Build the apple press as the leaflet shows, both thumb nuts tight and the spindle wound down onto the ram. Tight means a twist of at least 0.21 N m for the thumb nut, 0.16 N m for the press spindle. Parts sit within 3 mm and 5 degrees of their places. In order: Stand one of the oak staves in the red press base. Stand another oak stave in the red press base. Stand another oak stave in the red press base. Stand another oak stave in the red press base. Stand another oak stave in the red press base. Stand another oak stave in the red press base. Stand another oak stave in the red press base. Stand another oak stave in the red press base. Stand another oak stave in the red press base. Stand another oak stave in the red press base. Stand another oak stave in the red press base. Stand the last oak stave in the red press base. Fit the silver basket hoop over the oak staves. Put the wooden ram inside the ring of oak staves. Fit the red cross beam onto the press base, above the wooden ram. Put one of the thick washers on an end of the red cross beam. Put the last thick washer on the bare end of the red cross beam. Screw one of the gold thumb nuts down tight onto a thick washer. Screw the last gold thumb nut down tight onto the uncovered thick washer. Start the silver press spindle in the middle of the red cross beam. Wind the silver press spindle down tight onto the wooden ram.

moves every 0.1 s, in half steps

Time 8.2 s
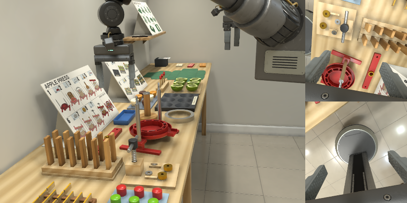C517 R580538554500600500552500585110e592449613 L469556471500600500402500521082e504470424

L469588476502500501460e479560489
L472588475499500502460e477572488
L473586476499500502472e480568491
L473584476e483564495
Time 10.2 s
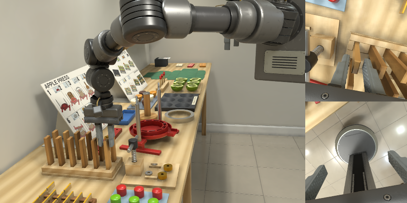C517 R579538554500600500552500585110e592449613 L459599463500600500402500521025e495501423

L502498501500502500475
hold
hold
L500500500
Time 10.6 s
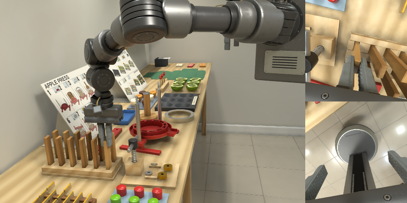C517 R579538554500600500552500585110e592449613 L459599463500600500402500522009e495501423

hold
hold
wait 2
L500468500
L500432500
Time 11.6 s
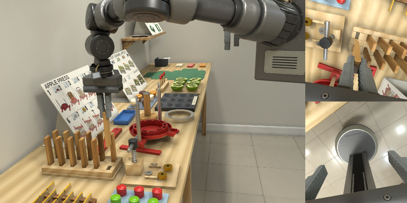C517 R579538554500600500552500585110e592449613 L460575465499600500402499522009e498490420

L537404546501504498500e514420523
L551424563498506499500e508436532
L562458579498508499500e498462540
L569490588501508498500e490478548
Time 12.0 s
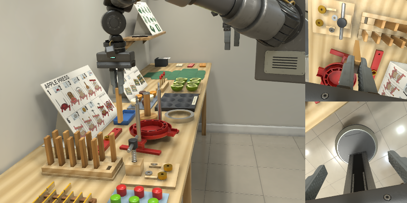C517 R580538554500600500552500585110e592449613 L472560479499600500404499527009e500477426

L572512592501508498500e485490556
L571520593501508498500
L574522592501508498500
L573522594501508498500
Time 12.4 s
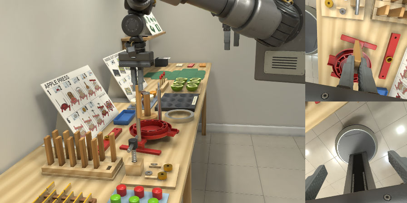C517 R579538554500600500552500585110e592449613 L485563496500600499405500531009e496476439

L572524592500508500500e486500590
L572530592500508500500e488502595
L569536588503508499500e491512596
L565544582503508499500e493520593
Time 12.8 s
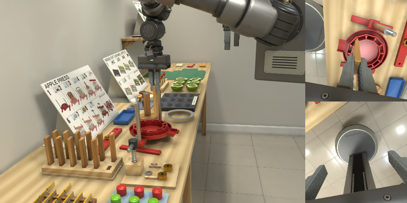C517 R579538554500600500552500585110e592449613 L501570517500600500407500537009e494477459

L549550562
L533550540500504500500
L516534518
hold
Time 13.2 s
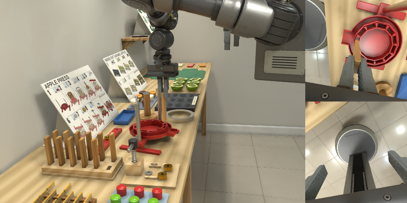C517 R579538554500600500552500585110e592449613 L507578524500600499408500539009e493482472

hold
hold
hold
L496516500
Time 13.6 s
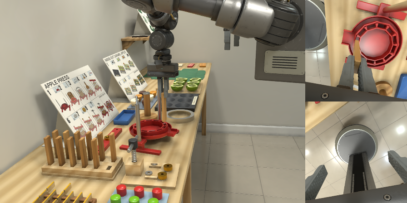C517 R579538554500600500552500585110e592449613 L507578524500600500408500539009e493482471

L494534499
L496542500
L497538501
L500536500
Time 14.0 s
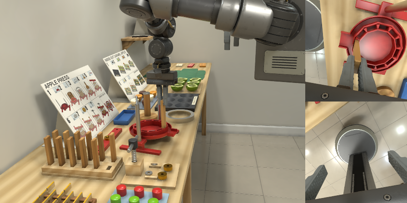C517 R579538554500600500552500585110e592449613 L506587524500600500408500539009e491488473

L500530500
L500518500
hold
hold
hold
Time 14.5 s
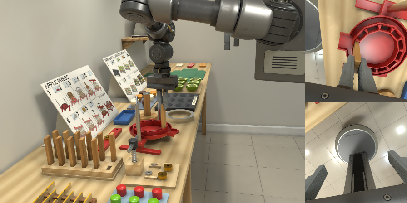C517 R579538554500600500552500585110e592449613 L506590524500600500408500539009e491491473

L500500500500500500515
hold
hold
hold
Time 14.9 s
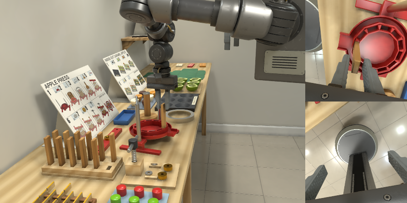C517 R579538554500600500552500585110e592449613 L506590524500600500408500539024e491491473

hold
hold
L500468500
L499434497e511448485
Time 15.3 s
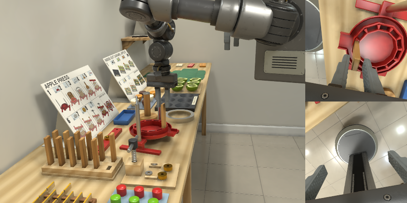C517 R579538554500600500552500585110e592449613 L506586524500600500408500539024e491490473

L491406490e515428470
L480402476500498500500e516432452
L458418456500496500500e512450431
L437444434500494500500e508470416
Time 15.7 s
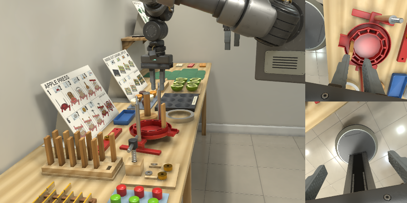C517 R580538554500600500552500585110e592450613 L502569519499600500408499538024e494477463

L421468421501492498500e505488411
L417482414498492499500
L419492415498492499500
L418496417500492500500
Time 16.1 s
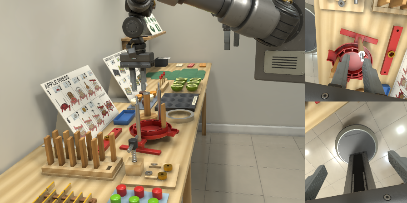C517 R579538554500600500552500585110e592449613 L483564500501600500405501532024e495476445

L418502417499492502500
L419506415499492502500e509510449
L419512415499492502500
L418518417499492502500
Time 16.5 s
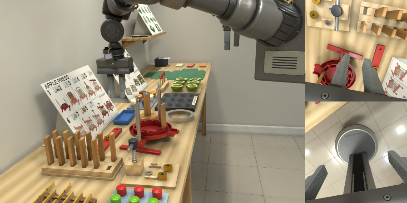C517 R579538554500600500552500585110e592449613 L468566485500600500404500528024e496479434

L423532421499492502500
L427548426499494502500
L436570436499494502500
L450586450
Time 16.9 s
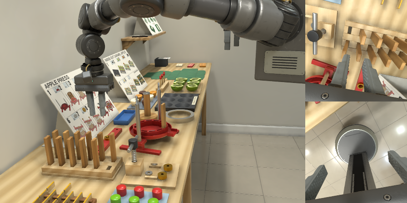C517 R579538554500600500552500585110e592449613 L453575470500600500403500523024e495486430

L467586471499496502500
L484574487e488556502
L496542498
L501516498
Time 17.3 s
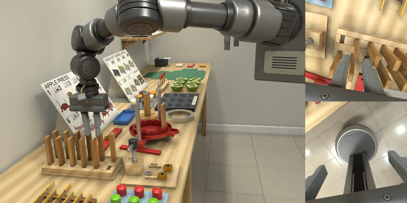C517 R579538554500600500552500585110e592449613 L449590466500600500402500521024e493497430

hold
L502500501
hold
hold
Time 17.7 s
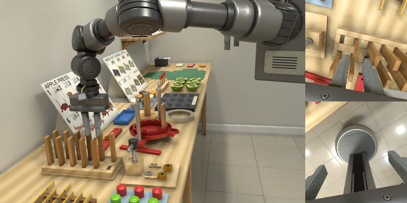C517 R579538554500600500552500585110e592449613 L449590466500600500402500521024e493497430

L499518502
L502536501
L502544501e495540502
L499540502500502500500e496536500
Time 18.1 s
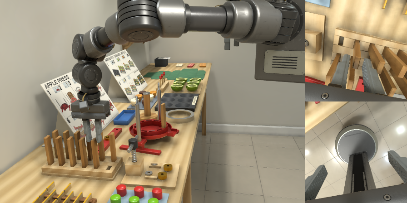C517 R579538554500600500552500585110e592449613 L449596466500600500402500521024e492501431

L498526499
hold
hold
L502496501500500500476
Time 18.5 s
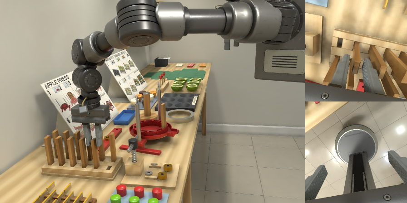C517 R579538554500600500552500585110e592449613 L449599466500600500402500522024e492504431

hold
L500500500
hold
hold
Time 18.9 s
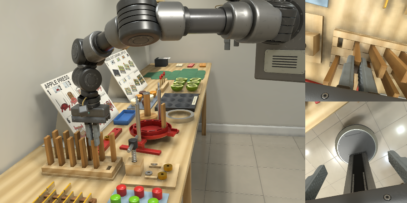C517 R579538554500600500552500585110e592449613 L449599466500600500402500522009e492504431

hold
L500470500
L500438500
L500410500
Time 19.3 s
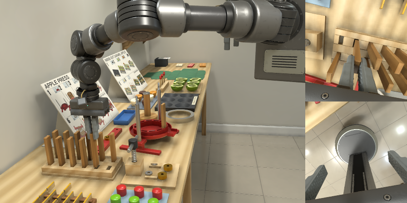C517 R579538554500600500552500585110e592449613 L448591466500600500402500522009e492501430

L504396502
L517394507500504500500e515438491
L534402512500508500500e520430489
L561424520499516497500e524440480
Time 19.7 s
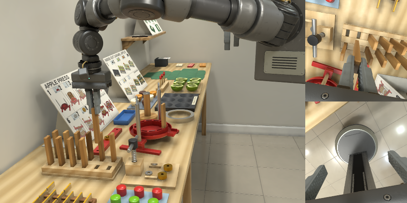C517 R579538554500600500552500585110e592450613 L453570468499600500403499526009e496488427

L586448528499522497500e523450477
L600474536501526498500e520464478
L601490543501528498500e512480488
L600498551501530498500
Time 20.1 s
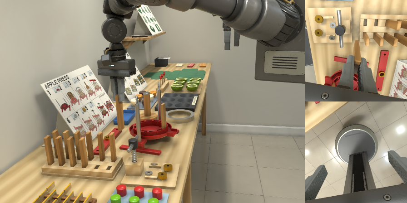C517 R580538554500600500552500585110e592449613 L473565475499600500410499544009e500481423

L593500562501530498500
L584500573501530498500
L577498585499530497500
L567498594499530497500e483474586
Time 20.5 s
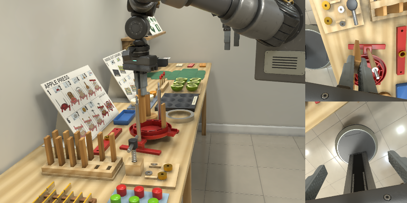C517 R579538554500600500552500585110e592449613 L490565490500600500421500562009e498478431

L555500600501530498500e485476596
L546508602502528501500e486486598
L540520600502526501500e486500603
L531546585501522498500
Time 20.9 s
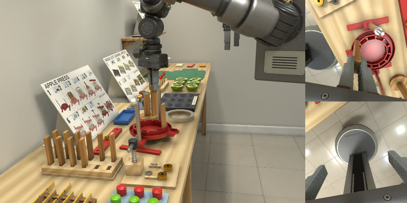C517 R579538554500600500552500585110e592449613 L499567511500600500435500576009e495475452

L524570567501518498500
L514576539
L506566518502506501500
L501540503
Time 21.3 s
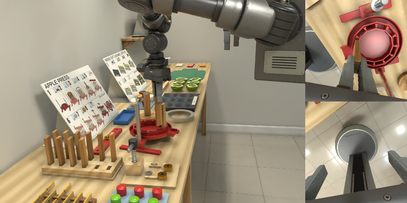C517 R579538554500600500552500585110e592449613 L501582518500600500440500580009e492484464

hold
hold
L500500500
hold
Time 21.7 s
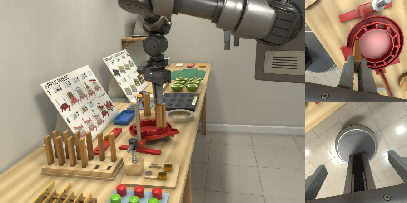C517 R579538554500600500552500585110e592449613 L502582518500600500441500580009e491485464

L500506500
L500516500500498500500
L500524500
L500526500
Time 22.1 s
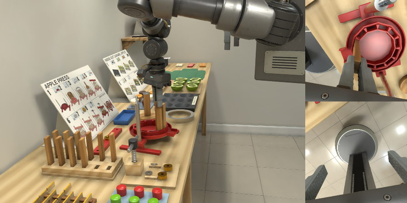C517 R579538554500600500552500585110e592449613 L501585518500600500440500580009e491487465

L500526500
L500524500
L500518500
hold
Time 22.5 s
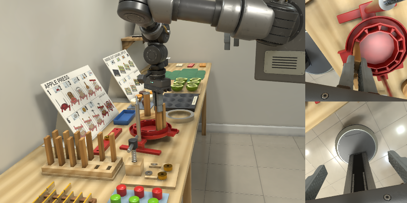C517 R579538554500600500552500585110e592449613 L501590518500600500440500580009e490491466

hold
L502502501500500500515
hold
hold
hold
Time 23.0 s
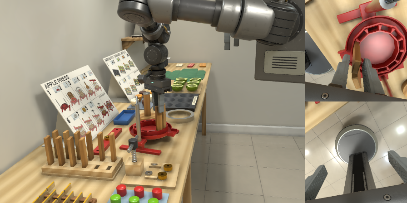C517 R579538554500600500552500585110e592449613 L502590518500600500440500580024e490491466

hold
hold
hold
hold
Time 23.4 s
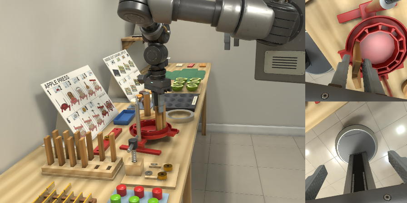C517 R579538554500600500552500585110e592449613 L502590518500600500440500580024e490491466

hold
hold
hold
L500468500
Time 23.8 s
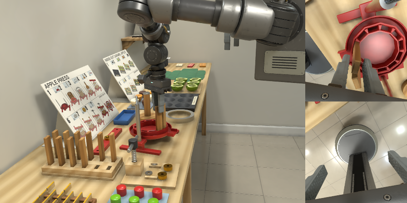C517 R579538554500600500552500585110e592449613 L502590518500600500440500580024e490491466

L498434499
L490406493500496500500
L478404480500492500500
L452418460500484500500
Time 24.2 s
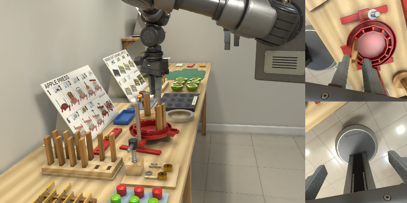C517 R580538554500600500552500585110e592449613 L499574516500600500438500578024e492481460

L429442442498478499500
L415466433498474499500
L411482429500472500500e509496439
L410492427500470500500
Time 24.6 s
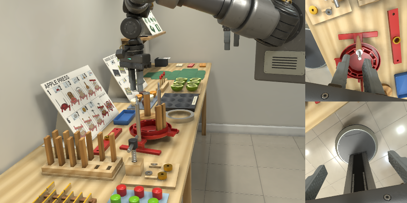C517 R579538554500600500552500585110e592449613 L483565503500600500425500566024e494478446

L410496427500470500500
L409502428499470502500
L409506428499470502500
L410514427497470501500e498514484
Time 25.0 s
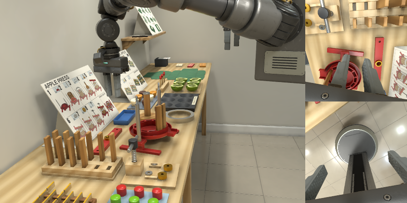C517 R579538554500600500552500585110e592449613 L462565487501600501411500546024e495481438

L411520429499472502500e495516496
L414534433499472502500e491524505
L420548438499474502500
L432570445499478502500
